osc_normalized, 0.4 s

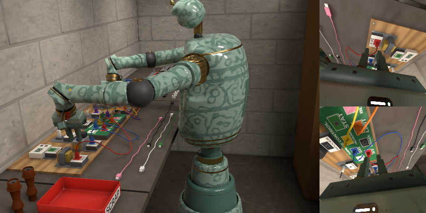R 480 21 140, 0 36 -93, -100 3 1, 23. L 484 425 140, 1 -33 -94, 100 -1 2, 23. Base. Camera -90 1532 641, 20 -93 -31, -98 -20 -4

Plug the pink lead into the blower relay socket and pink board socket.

[-0.393, -0.309, 0.028, -0.606, 0.025, -0.017, 0.59, -0.358, -0.030, 0.052, 0.608, -0.013, -0.009, 0.59, 0.000, 0.000, 0.000]
